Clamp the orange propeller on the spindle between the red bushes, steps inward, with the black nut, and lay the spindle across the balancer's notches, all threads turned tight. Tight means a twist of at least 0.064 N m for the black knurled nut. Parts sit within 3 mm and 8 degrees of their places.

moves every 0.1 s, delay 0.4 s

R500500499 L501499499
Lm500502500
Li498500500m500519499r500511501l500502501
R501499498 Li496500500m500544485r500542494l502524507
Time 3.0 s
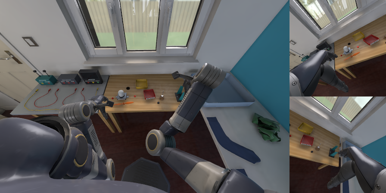C551 R556604341500600500528500596096t515488623i521606624m504606625r487607622l472604602e513605274 L443619326508599512521510403096t515512623i521394624m504394625r487393622l472396602e452635251

Li495500500m502555462r502563467l506554496
Lm502540457r503550448l507560468
Li498500500m502517470l505538455
Ll501511465
Lm500501494l500500486
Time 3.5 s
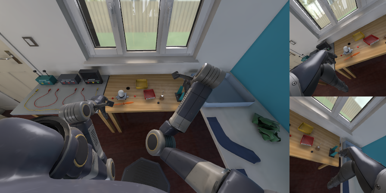C551 R556604341500600500528500596096t515488623i521606624m504606625r487607622l472604602e513605274 L443619326508599512521510403080t515512623i517394624m504440609r488438613l474424609e452635252

Lm500500495r500499495l500499494
Rm500498500
Ri498500500m500481499r500489501l500498501
Ri496500500m500456485r500458494l502476507
Ri495500500m502445462r502437467l506446496
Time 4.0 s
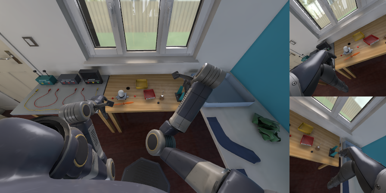C551 R556604341500600500528500596096t515488623i521606624m504606625r487607622l472604602e513605274 L443619326508599512521510403071t515512623i515395624m506457576r490460569l478462562e452635252

Rm502460457r503450448l507440468
Ri498500500m502483470l505462455
Rl501489465
Rm500499494l500500486
Rm500500495r500501495l500501494
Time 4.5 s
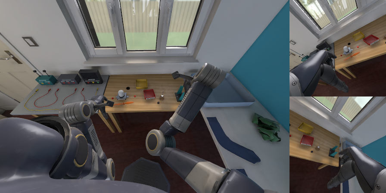C551 R556604341500600500528500596076t515488623i517605624m505552599r488549602l476562605e513605274 L443619326508599512521510403072t515512623i515394624m506457574r490460566l478461560e452635252

B503501500
B509503500
L500500500 B518505500
B527508500
B536511500
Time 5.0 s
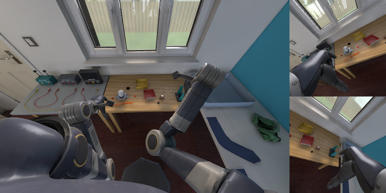C551 R556604341500600500528500596072t515488623i515605624m506544575r490540567l478539560e513605275 L443619326508599512521510403072t515512623i515394624m506457574r490460566l478461560e452635252

B543513499
B548514499
B552516500
B556517500
B557517499
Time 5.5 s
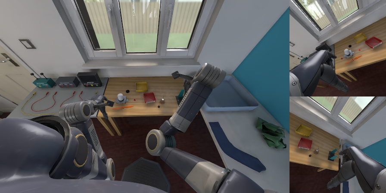C551 R556603341500600500528500596072t515488623i515605624m506544574r490540566l479539560e513605273 L443619326508599512521510403072t515512623i515394624m506457574r490460566l478461560e452635250

B557517499
B556517500
B553516500
B548514500
B542512500
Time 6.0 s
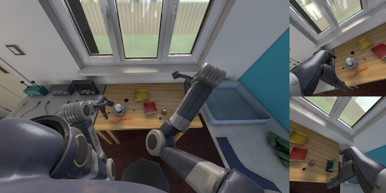C551 R556604341500600500528500596072t515488623i515606624m506544574r490540566l479539560e513605274 L443619326508599512521510403072t515512623i515394624m506457574r490460566l478461560e452635252

B535511500
B528509499
B519506499
B510503500
hold
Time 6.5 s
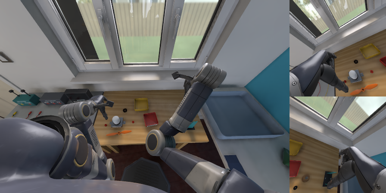C551 R556604340500600500528500596072t515488623i515606624m506544574r490540566l479539560e513605273 L443619325508599512521510403072t515512623i515394624m506457574r490460566l478461560e452634250

hold
hold
hold
hold
hold
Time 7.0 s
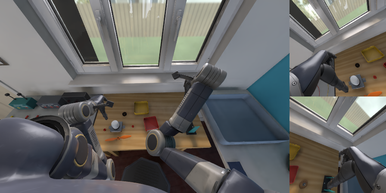C551 R556603340500600500528500596072t515488623i515606624m506544574r490540566l479539560e513605274 L443619325508599512521510403072t515512623i515394624m506457574r490460566l478461560e452635251

hold
hold
hold
hold
hold
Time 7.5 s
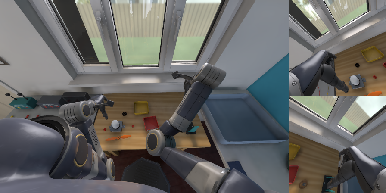C551 R556604341500600500528500596072t515488623i515606624m506544574r490540566l479539560e513605274 L443619326508599512521510403072t515512623i515394624m506457574r490460566l478461560e452635251

R499501501
R497502502e503504499
R495503504501499500500e507507498
R493504505e509510497
R490507507502499501500e511512496
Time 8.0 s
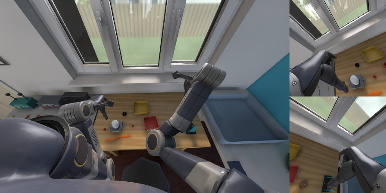C551 R556604341500600500528500596072t515488623i515606624m506544574r490540566l479539560e513605274 L443619326508599512521510403072t515512623i515394624m506457574r490460566l478461560e452635252

R488511508e513515494
R489514508501498501500e517516493
R492516507e521518493
R499517506501500501500e526519493
R509516504502501500500e529518494
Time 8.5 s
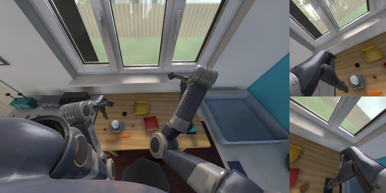C551 R551607345500600502527499596072t515488623i515606624m506544574r490540566l479539560e518611272 L443619326508599512521510403072t515512623i515394624m506457574r490460566l478461560e452635252

R518514502503502500500e530516493
R524512501503502500500e531514493
R528511499503502499500e531512492
R530511496503503499500e530512490
R530512493502503500500e529512488
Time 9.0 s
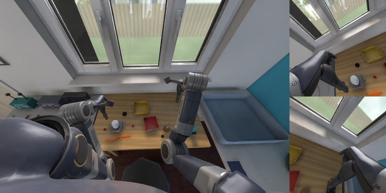C551 R552616349500600504527496596072t515488623i515606624m506544574r490540566l479539560e532620268 L443619326508599512521510403072t515512623i515394624m506457574r490460566l478461560e452635252

R529513491502502501500e529511486
R527514490502502502500e527510483
R524515489501502504500e525508482
R522514489501502505500e523507482
R520512488501501505500e521506482
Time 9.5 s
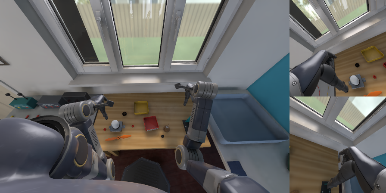C551 R568623347500600508531492595072t515488623i515606624m506544574r490540566l479539560e549626262 L443619326508599512521510403072t515512623i515394624m506457574r490460566l478461560e452635252

R517511488502501506500e519505482
R516509488502501507500e518504482
R515508487502501508500e517503483
R513507486502501509500e515502482
R511507486502501509500e512502482
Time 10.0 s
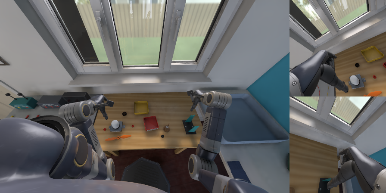C551 R578630342493599510534493594072t515488623i515606624m506544574r490540566l479539560e558630254 L443619326508599512521510403072t515512623i515394624m506457574r490460566l478461560e452635252

R510506485502501510500e510502482
R508506485502501510500e509502481
R506505485503502510500e507501481
R504504485503502511500e504501482
R503503486503502512500e502501483
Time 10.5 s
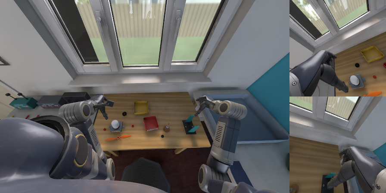C551 R584635335477596514537495593072t515488623i515606624m506544574r490540566l479539560e567631244 L443619326508599512521510403072t515512623i515394624m506457574r490460566l478461560e451635252

R502501487503502511500e501501484
R501500487503503511500e500501484
R500499488504503511500e498501485
R500498489504502511500e497501487
R499497490504502511500e497501488
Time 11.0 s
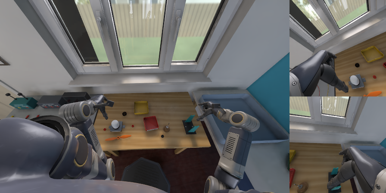C551 R586637327457588521541498591072t515488623i515606624m506544574r490540566l479539560e569632232 L443619326508599512521510403072t515512623i515394624m506457574r490460566l478461560e452635252

R499496492504503510500e496501489
R499495493504503509500e495501490
R499494493504502509500e495500492
R499494493504502508500e495500493
R499494494504502507500e496501493
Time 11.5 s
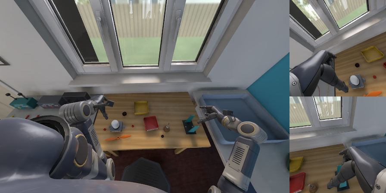C551 R586636323443577530546500589072t515488623i515606624m506544574r490540566l479539560e568633226 L443619326508599512521510403072t515512623i515394624m506457574r490460566l478461560e451635252

R499494496504502507500e497501494
R500495497503502506500e497500496
R500495497503502504500e497500497
R500496497503501503500e497500497
R499497497502500503500e498500498
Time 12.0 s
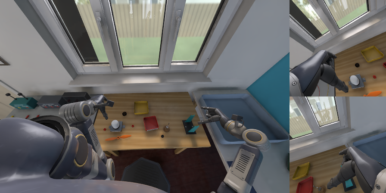C551 R585632320433563539550500586072t515488623i515606624m506544574r490540566l479539560e564633221 L443619326508599512521510403072t515512623i515394624m506457574r490460566l478461560e451635252

R499498498501500502500
hold
R500499499
hold
hold
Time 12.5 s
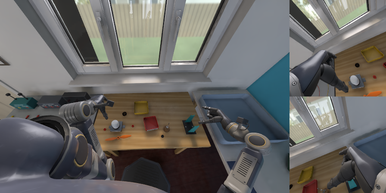C551 R585630319430557542552500586072t515488623i515606624m506544574r490540566l479539560e563633220 L443619326508599512521510403072t515512623i515394624m506457574r490460566l478461560e452635252

hold
hold
R499499498
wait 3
Rt500507502i500493502 L498506508502499492500t500493502i500507502
Rt500512501i500489501 L495513518504499484500t500488501i500511501
Ri500488501 L492521524505498477500i500512501
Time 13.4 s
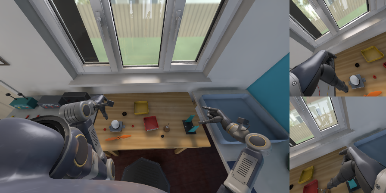C551 R585630319430557542552500586072t515488623i515606624m506544574r490540566l479539560e562634220 L443619326508599512521510403072t515512623i515394624m506457574r490460566l478461560e452635252

Rt500511500i500488500 L491527527507498473500t500490499i500512495
Rt500511500i500488500 L488536525507496472500t500491494i500512487
Rt500513500i500488500 L484545520507494474500t500488488i500512483
Rt500512500i500488500 L481552509505493480500t501489484i501510488
Rt500510500i500488500 L479555498502493488500t501490488i501510495
